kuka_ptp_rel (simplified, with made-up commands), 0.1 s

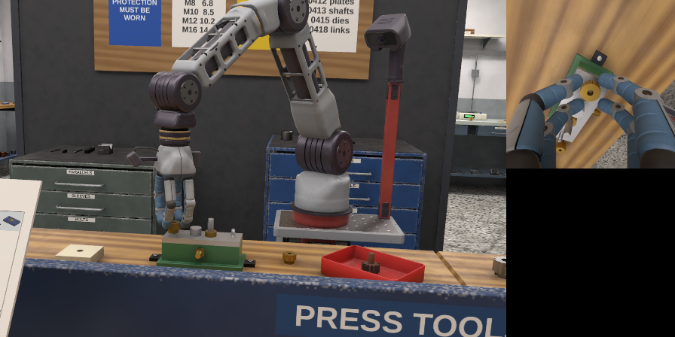R joints 34 29 98 0 53 117, 771 -316 87, 0 -1 -100, -87 -50 0, 18, tips 18 -17 146, 18 17 147, -18 17 146, -18 -17 147. Torso joints 356. Camera 1750 -81 363, -98 -8 -17, -9 100 3

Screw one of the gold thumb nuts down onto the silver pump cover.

PTP_REL {A1 -0.11, A2 -0.24, A3 0.38, A4 -0.27, A5 -0.59, A6 -11.91}
GRIP(15.7)
